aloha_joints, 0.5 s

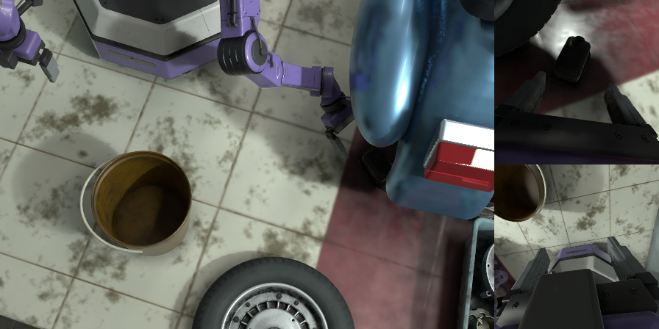R joints 125 18 69 80 89 107 -159, 521 -49 530, 0 0 -100, 0 -100 0, 94. L joints 70 16 -32 91 -3 58 -139, 274 658 68, 37 67 -64, 88 -48 0, 93. Torso joints 162. Camera 966 535 1693, -31 -8 -95, -31 95 2
[1.217, 0.273, -0.563, 1.587, -0.048, 1.006, -2.425, 0.99, 2.176, 0.316, 1.212, 1.392, 1.560, 1.875, -2.776, 1.00, 0.162]

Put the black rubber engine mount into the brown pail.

[1.091, 0.361, -0.553, 1.374, -0.082, 0.957, -2.399, 0.99, 2.176, 0.315, 1.212, 1.392, 1.560, 1.875, -2.776, 1.00, 0.162]
